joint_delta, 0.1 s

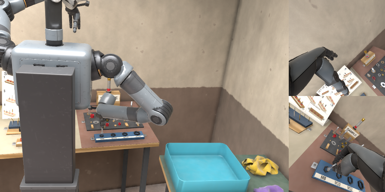R joints -16 54 -44 129 -10 -57 65, 375 -195 84, 0 0 -100, 100 2 0, 0, tips 16 37 124, 24 54 125, 6 44 66, -13 41 58. L joints 108 43 -68 72 -101 87 -128, 609 -21 575, 0 0 -100, -100 0 0, 96, tips 17 13 122, 29 -106 123, 6 -107 125, -18 -107 121. Torso joints 844. Camera -1084 -203 875, 92 -13 -38, -11 -99 9

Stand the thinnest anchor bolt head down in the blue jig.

R475470503482436511537501t503507498i499493498m500500500r500501500 L500501500502500500501500
